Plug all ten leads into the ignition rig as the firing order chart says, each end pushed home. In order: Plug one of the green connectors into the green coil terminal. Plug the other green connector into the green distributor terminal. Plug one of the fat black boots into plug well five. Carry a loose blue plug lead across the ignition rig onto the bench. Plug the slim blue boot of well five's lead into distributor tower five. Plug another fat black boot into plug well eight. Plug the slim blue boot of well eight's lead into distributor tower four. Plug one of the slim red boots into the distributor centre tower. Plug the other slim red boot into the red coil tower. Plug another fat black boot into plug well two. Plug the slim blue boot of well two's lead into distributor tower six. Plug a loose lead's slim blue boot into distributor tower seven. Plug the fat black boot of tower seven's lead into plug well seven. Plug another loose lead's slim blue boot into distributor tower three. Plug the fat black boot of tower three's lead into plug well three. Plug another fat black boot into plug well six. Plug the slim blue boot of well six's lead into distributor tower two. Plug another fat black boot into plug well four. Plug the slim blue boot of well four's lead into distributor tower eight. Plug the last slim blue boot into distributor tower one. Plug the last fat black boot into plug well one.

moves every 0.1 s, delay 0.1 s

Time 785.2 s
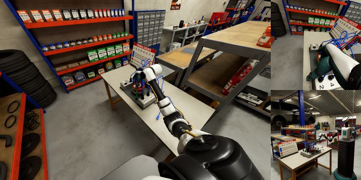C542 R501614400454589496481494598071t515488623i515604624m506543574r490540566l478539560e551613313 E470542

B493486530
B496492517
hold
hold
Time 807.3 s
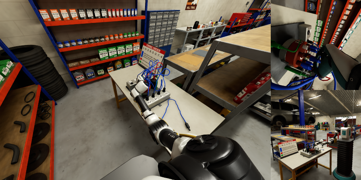C542 R525634425563548561430501571003t517533607i519557609m506545563r490543556l478542551e532621304 E470542

hold
hold
hold
hold
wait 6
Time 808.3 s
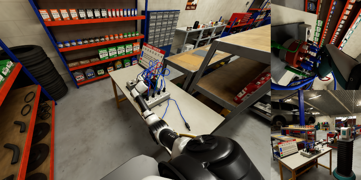C542 R525634425563548561430501571003t517533607i519557609m506545563r490543556l478542551e532621304 E470542

hold
hold
hold
hold
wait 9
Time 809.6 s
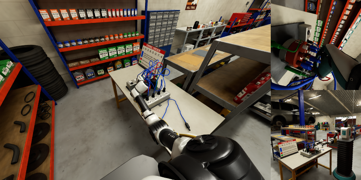C542 R525634425563548561430501571003t517533607i519557609m506545563r490543556l478542551e532621304 E470542

hold
hold
hold
hold
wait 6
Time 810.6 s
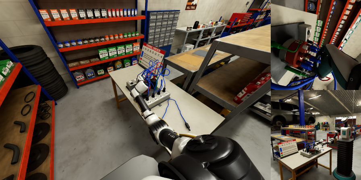C542 R525634425563548561430501571003t517533607i519557609m506545563r490543556l478542551e532621304 E470542

hold
R499500499502500500500
R499502499503500499500
R499506499
R499507499
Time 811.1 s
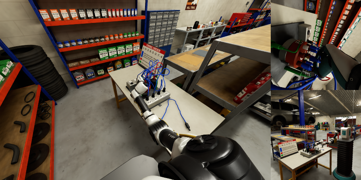C542 R524635425563546563430500571003t517533607i519557609m506545563r490543556l478542551e532621304 E470542

R499506499
R500504498
R500503498501500500500
R500502498
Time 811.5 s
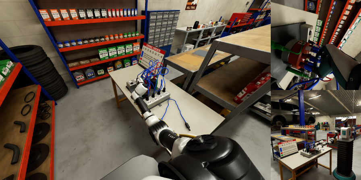C542 R524638425563545563430500571003t517533607i519557609m506545563r490543556l478542551e532622303 E470542

hold
hold
R500502499499497501500
R500504499498494501500
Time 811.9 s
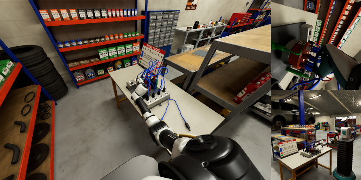C542 R524638426562546564429499570003t516533607i519557609m506545563r490543556l478542551e532622303 E470542

R501506497499493502500
R501510496501493503500
R501512496502493503500
R502514496501492502500t505520488
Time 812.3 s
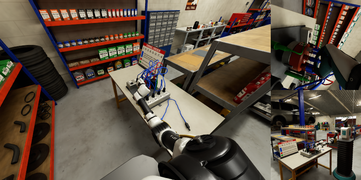C542 R524640426554546571422495563003t515533607i519557609m506545563r490543556l478542551e536623302 E470542

R502515496500490501500
R502517497499489500500
R502514498499489500500
R502513498498490499500t505521486i506475482
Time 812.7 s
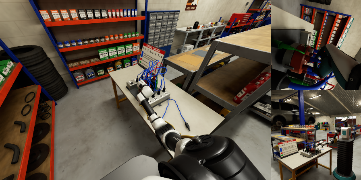C542 R524641426542545579414493550003t515533606i518557608m506545563r490543556l478542551e542624301 E470542

R501510499497493498500
R500505499496497497500
R499501500496499497500
R498498501497500497500
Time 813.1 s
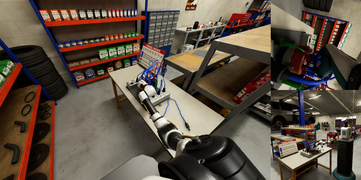C542 R524641426539547579411497545002t517534606i518558609m506545563r490543556l478542551e544623301 E470542

R498498500
hold
R498499500500500499500
hold
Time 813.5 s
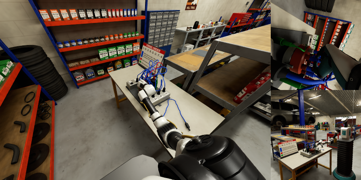C542 R524641426540547579411499546002t518534606i518558609m506545563r490543556l478542551e543623301 E470542

hold
R499496499
R499494499t502516490i505479486
R499496499t500506497i501492496
R499497499t500499500i500501500
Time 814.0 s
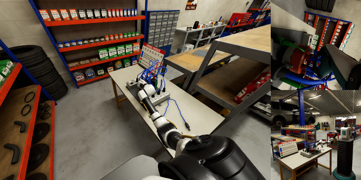C542 R524641425540547578411500546003t518533606i518558609m506545563r490543556l478542551e543623301 E470542

R499498499t500496501i500503500
Rt500494501i500504499
Rt499489500i499511497m500499505r500499502l501498503
R499497498t499490500i499509498m500498507r500498506l500499503
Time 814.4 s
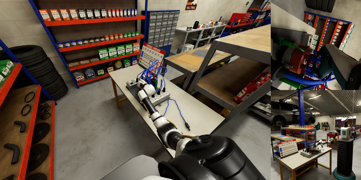C542 R524640426540547579411499546010t518528607i518562609m506545563r490543556l478542551e543623301 E470542

R496493492t499497499i499505499m500499509r500499504l500499504
R493486484t500503499m500500506r500499503l500499502
R489479476m500501504r500500502l501497504
R487473472l501498503
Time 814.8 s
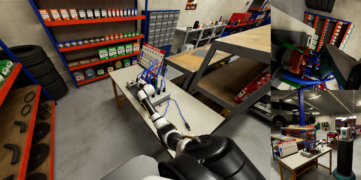C542 R522637422540547579411499546017t517524606i517569608m506543572r490541561l478540555e543625297 E470542

R486470470r500500502l501499503
R486471471m500500501r500500502
R489475477r500500502
R492482484r500500502l500500501
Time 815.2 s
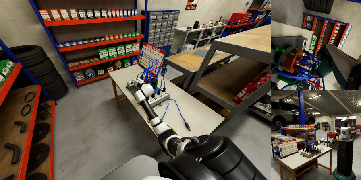C542 R516626411540547579411499546015t517526606i517569608m506544574r490541564l479538558e542628292 E470542

R496490492
hold
Rr500499501l500501501
R499498499
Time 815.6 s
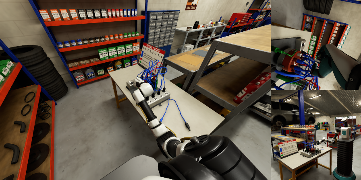C542 R515623408540547579411499546015t517526606i517569608m506544574r490540566l478539560e541628292 E470542

hold
R499489499t500498500i500502500
R499474499
R500470499i500501500
R500482498
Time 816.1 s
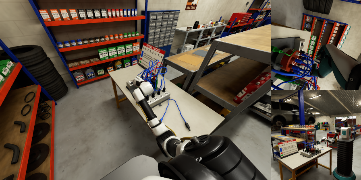C542 R515617408540547579411499546018t517524606i517571608m506544574r490540566l478539560e541627295 E470542

hold
hold
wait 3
R498499499
hold
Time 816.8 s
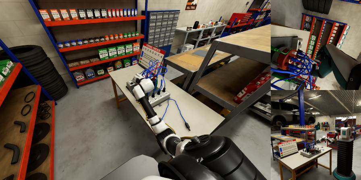C542 R515615408540547579411499546018t517524606i517570608m506544574r490540566l478539560e541627295 E470542

hold
hold
B502503498
B509511492
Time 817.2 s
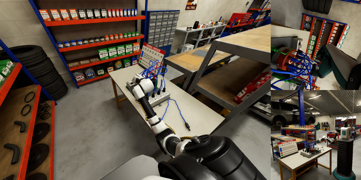C542 R514615408540547579411499546018t517524606i517570608m506544574r490540566l478539560e540627295 E470542

B518522483
B527532475
B534540469
R495499501500500500500 B538545465
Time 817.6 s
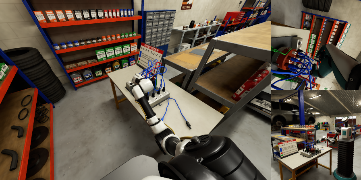C542 R513615408540547579411499546018t517524606i517570608m506544574r490540566l478539560e534627295 E470542

B538545465
B535542467
R505500500 B530536471
B522527478
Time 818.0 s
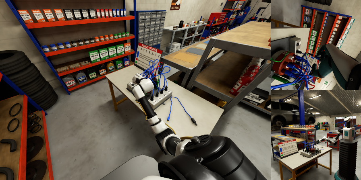C542 R515615408540547579411499546018t517524606i517570608m506544574r490540566l478539560e542626295 E470542

B514516487
hold
hold
hold
